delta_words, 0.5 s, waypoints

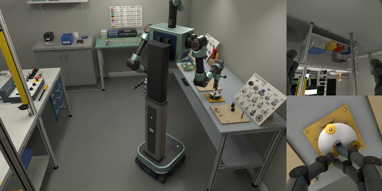R 684 998 1700, 2 100 -7, -33 -6 -94, 0, tips 0 -8 146, 12 13 147, -12 4 145. L -51 1083 1784, -59 65 -48, 63 0 -78, 126, tips 0 75 145, 12 -74 147, -12 -74 147. Base. Camera 1964, 0 54 84, 100 1 0

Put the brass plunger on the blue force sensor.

R left 2 down 5 near 12 tipnear 1t500505498i500493497m500500500 L away 1 tipaway 0 B500500500
